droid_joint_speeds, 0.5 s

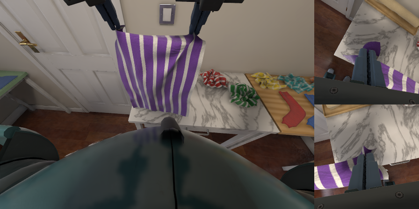R joints 133 27 -92 109 -76 90 -98, 409 -55 1278, 48 0 -88, 0 -100 0, 2. L joints 143 43 -103 116 -73 85 -90, 412 148 1280, 49 -1 -87, 29 -94 18, 2. Torso joints 458. Base. Head 6 54. Camera 102 7 1375, 58 6 -81, 10 -100 0

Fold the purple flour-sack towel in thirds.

[-0.04, 0.00, 0.04, 0.03, 0.23, 0.07, 0.04, 0.97, 0.01, 0.02, -0.01, 0.05, 0.24, 0.07, -0.04, 0.97, -0.001, 0.000, 0.000, 0.000, 0.00, 0.00]
